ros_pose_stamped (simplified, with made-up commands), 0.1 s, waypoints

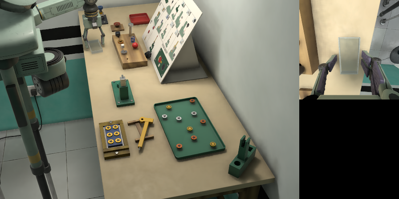R 470 423 30, -1 -1 -100, -100 1 1, 69. Base. Camera 245 -1261 939, 23 76 -61, 95 -30 -2
pose: {position: {x: 0.4704, y: 0.4233, z: 0.0297}, orientation: {x: 0.704, y: -0.710, z: 0.001, w: 0.005}}
gripper: {position: 0.0689}
base: {forward: 0.0000, left: 0.0000, turn_left: 0.000}

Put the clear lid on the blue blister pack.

pose: {position: {x: 0.4710, y: 0.4228, z: 0.0258}, orientation: {x: 0.701, y: -0.713, z: -0.002, w: -0.001}}
base: {forward: 0.0002, left: 0.0000, turn_left: 0.000}
